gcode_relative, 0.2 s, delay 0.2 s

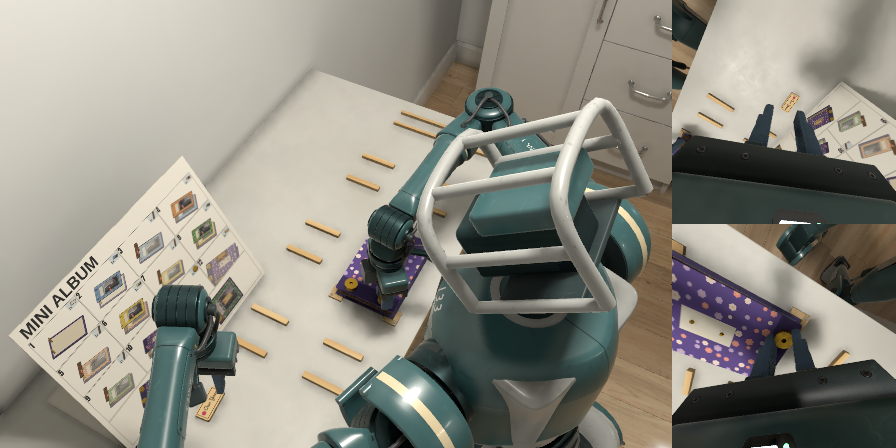R 306 -47 43, 0 0 -100, -85 52 0, 22. L 329 332 184, -1 0 -100, 73 68 0, 30. Base. Camera -154 524 1149, 46 -44 -77, -70 -71 0

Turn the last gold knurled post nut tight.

T1 G91 G1 X0.1 Y-0.3 Z-0.4 A0.2 B0.3 C-24.1 S0.2
